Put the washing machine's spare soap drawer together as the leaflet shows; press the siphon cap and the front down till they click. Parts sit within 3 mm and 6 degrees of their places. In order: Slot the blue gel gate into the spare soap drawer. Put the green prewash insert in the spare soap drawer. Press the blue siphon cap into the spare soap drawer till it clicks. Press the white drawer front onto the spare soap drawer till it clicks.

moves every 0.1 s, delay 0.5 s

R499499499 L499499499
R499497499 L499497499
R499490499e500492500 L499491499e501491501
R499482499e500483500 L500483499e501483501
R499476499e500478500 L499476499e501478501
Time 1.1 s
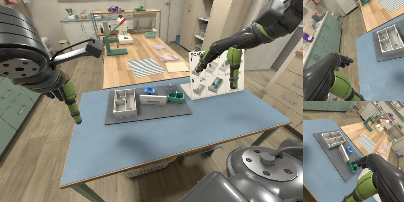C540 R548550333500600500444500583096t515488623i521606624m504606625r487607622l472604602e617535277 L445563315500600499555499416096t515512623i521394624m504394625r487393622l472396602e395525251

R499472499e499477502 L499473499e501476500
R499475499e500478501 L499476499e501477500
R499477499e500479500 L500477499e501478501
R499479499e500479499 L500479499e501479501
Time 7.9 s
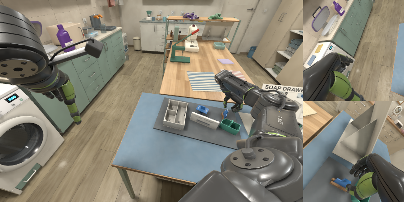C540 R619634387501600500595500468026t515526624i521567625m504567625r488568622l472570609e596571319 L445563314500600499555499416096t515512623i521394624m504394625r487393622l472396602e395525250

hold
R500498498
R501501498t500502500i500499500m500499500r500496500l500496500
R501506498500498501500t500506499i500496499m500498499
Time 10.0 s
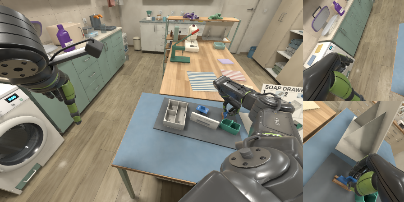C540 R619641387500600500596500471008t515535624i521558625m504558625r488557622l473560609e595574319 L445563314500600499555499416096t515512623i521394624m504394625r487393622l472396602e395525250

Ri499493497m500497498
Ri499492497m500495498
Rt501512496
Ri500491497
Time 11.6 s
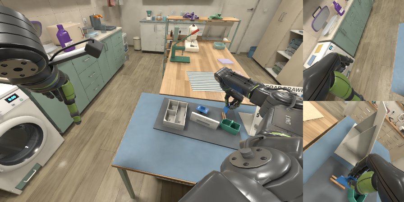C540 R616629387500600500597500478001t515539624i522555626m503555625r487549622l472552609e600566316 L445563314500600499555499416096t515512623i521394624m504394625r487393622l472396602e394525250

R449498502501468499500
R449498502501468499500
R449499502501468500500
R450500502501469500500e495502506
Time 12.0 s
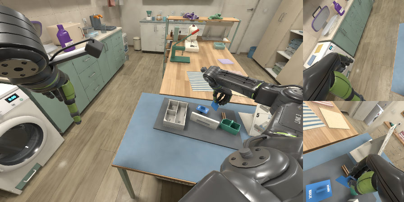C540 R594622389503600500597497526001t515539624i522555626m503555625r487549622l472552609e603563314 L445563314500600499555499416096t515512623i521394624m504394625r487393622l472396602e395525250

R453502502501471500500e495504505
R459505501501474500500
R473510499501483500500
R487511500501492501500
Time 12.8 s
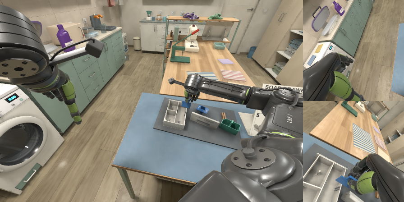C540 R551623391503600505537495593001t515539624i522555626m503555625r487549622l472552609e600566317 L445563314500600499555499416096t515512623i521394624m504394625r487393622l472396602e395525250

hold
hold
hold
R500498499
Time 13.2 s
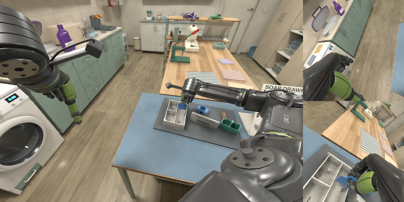C540 R548627391501600506530494595001t515539624i522555626m503555625r487549622l472552609e599568317 L445563314500600499555499416096t515512623i521394624m504394625r487393622l472396602e395525250

hold
R500498499
hold
hold
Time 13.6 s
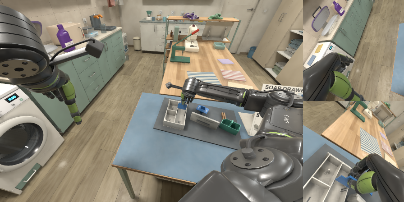C540 R548627391501600506530494595001t515539624i522555625m504555626r487549622l472552609e599568317 L445563314500600499555499416096t515512623i521394624m504394625r487393622l472396602e395525250

R500499498500499499500
R500501497500498498500
R500503497500498498500
R500504498
R500504499
R500504499
R500504498
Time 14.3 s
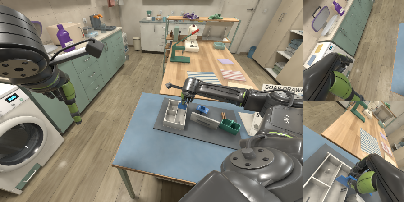C540 R548627391502600506530494595001t516539624i522555625m504555626r487549622l472552609e599568317 L445563314500600499555499416096t515512623i521394624m504394625r487393622l472396602e395525250

R500504498
R500504499
R499504499
R499504498
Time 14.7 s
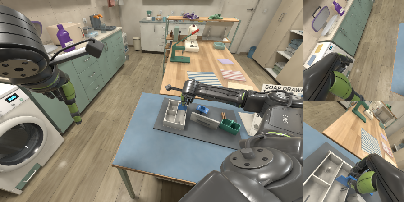C540 R548629391503600505528494596001t515539624i522555625m504555626r487549622l472552609e599568317 L445563314500600499555499416096t515512623i521394624m504394625r487393622l472396602e395525250

R500504498
R500504499
R500505499
R500504499
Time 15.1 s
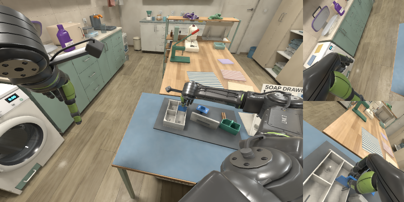C540 R548632391503600505528494596001t516539624i522555625m504555626r487549622l472552609e599569317 L445563314500600499555499416096t515512623i521394624m504394625r487393622l472396602e395525250

R500504499
R500504499
R500504498
R500503498
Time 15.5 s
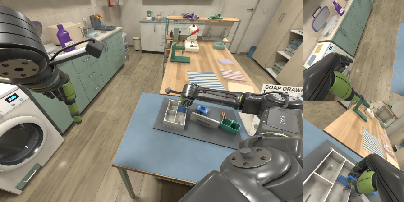C540 R548634391503600505528494596001t516539624i522555625m504555626r487549622l472552609e599570317 L445563314500600499555499416096t515512623i521394624m504394625r487393622l472396602e395525250

R500504499
R500504499
R499504498
R500504499
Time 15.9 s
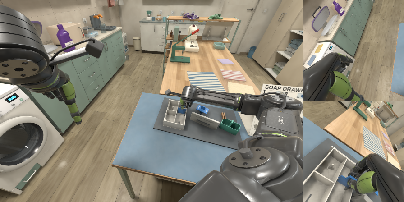C540 R548637391503600505528494596001t516539624i522555625m504555626r487549622l472552609e598571317 L445563314500600499555499416096t515512623i521394624m504394625r487393622l472396602e395525250

R500504499
R500504499
R500504499
R500498499
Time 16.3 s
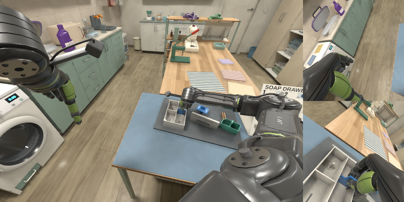C540 R548639391503600505528494596001t516539624i522555625m504555626r487549622l472552609e598572317 L445563314500600499555499416096t515512623i521394624m504394625r487393622l472396602e395525250

hold
hold
hold
hold
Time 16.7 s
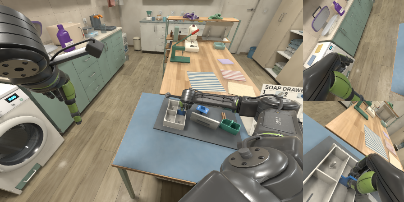C540 R548641391503600506528494596001t516539624i522554625m504555625r487549622l472552609e598573318 L445563314500600499555499416096t515512623i521394624m504394625r487393622l472396602e395525250

hold
Rt501508497i499494498m500497498
Rt500501500i500499500m500499500
Rt500498500i500502500m500502500r500502500l500502500
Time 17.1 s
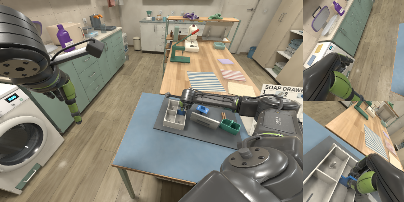C540 R548641391503600505528494596001t516538624i522554625m504555625r487549622l472552609e597573318 L445563315500600499555499416096t515512623i521394624m504394625r487393622l472396602e395525250

Rt500496500i500504500m500504500r500504500l500504500
Rt500494500i500506500m500507500r500508500l500510500
Rr500511500
Rt500497500m500503500l500507500
Rl500504500
R499494498
R500485498
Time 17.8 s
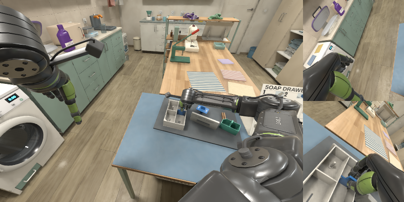C540 R548641391503600505528494596007t516535625i521557625m504558625r488552622l472555609e597573318 L445563314500600499555499416096t515512623i521394624m504394625r487393622l472396602e395525250

R505476497500505500500t499495500i499506500m500505500r500506500l500506500
R517473492499515500500
R530478487499525500500
R536488484500530501500
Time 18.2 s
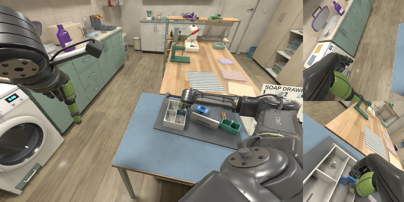C540 R548641391503600505528494596015t516531625i522561626m504562625r488562622l472563609e597573317 L445563314500600499555499416096t515512623i521394624m504394625r487393622l472396602e395525250

R539496483500532501500
R540499483499533501500
R540500483499534501500
R540500483499533501500
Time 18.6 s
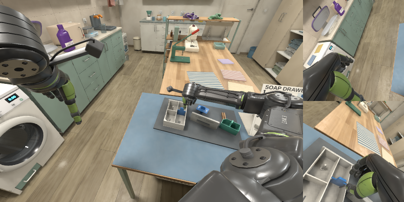C540 R552633390504600505538494592022t515528625i521566626m504566625r487566622l472568609e599569317 L445563314500600499555499416096t515512623i521394624m504394625r487393622l472396602e395525250

R540500483500533500500
R540500483500533500500
R540500483500533501500
R540499483500533501500
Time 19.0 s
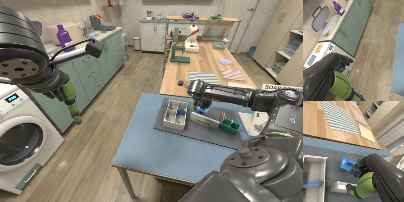C540 R570630382503600502580496560025t515527625i521567626m504567625r487568622l472570609e602565314 L445563314500600499555499416096t515512623i521394624m504394625r487393622l472396602e395525250

R540499483500533501500
R539500483500532501500
R538500483500531500500
R534501485500529500500
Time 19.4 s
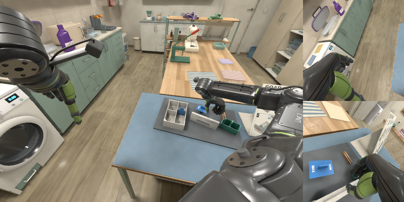C540 R588631376502600500599498514025t515527625i521567626m504567625r487568622l472570609e604561312 L445563314500600499555499416096t515512623i521394624m504394625r487393622l472396602e395525250

R528503487501524500500
R518506491501515500500
R509506495500507500500
hold
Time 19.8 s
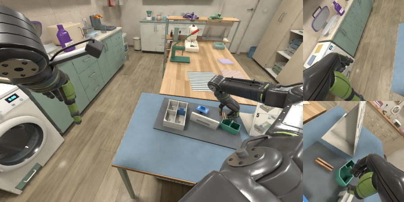C540 R605631369501600500594499465025t515527625i521567626m504567625r487568622l472570609e606558310 L445563314500600499555499416096t515512623i521394624m504394625r487393622l472396602e395525250

hold
hold
R499504498t500503500i500498500m500499500r500496500l500496500
R499510498t501507498i500495499m500498499
